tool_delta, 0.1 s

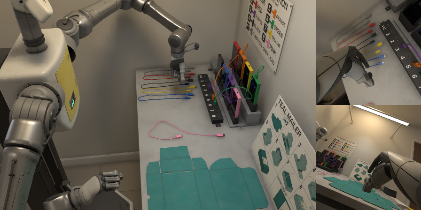R -175 927 663, 81 44 37, 47 -88 2, 9, tips 17 33 122, 18 68 124, 7 47 81, -11 44 71. L 81 913 1239, 10 83 -55, 19 -56 -80, 7, tips 17 -34 122, 18 -68 124, 7 -46 80, -11 -44 71. Base. Camera 1025, -3 65 76, 100 4 0

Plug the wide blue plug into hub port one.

R500500500500500500500t500500500i500500500m500500500r500500500 L496472511526511513499t500500500i500501500m500500500r500500500 B500500500
